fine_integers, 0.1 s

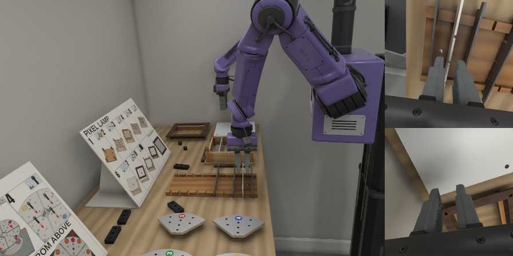R 530 -340 131, 0 0 -100, 0 100 0, 23. L 339 193 70, 0 0 -100, 99 17 0, 17. Base. Camera 169 1060 531, 34 -88 -33, -94 -33 -8
53040,-34008,13107,-39,31373,14,2313,33854,19304,6987,20239,24000,-3,1726,0,0,0

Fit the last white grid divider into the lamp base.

53065,-34034,13075,-38,31380,23,2313,33875,19314,4636,20289,23993,-9,1726,10,-1,1
